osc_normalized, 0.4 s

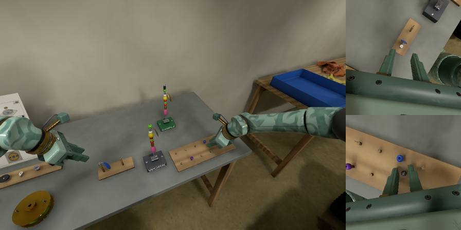R 535 -303 873, 34 33 -88, 69 -72 0, 20. L 492 220 1011, 23 -40 -89, -86 -50 0, 34. Base. Camera 123 -19 1464, 73 -17 -66, -22 -97 0

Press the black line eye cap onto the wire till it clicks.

[0.002, 0.001, -0.039, 0.001, 0.004, 0.001, 0.63, 0.000, 0.000, 0.000, 0.000, 0.000, 0.000, 0.39, 0.000, 0.000, 0.000]
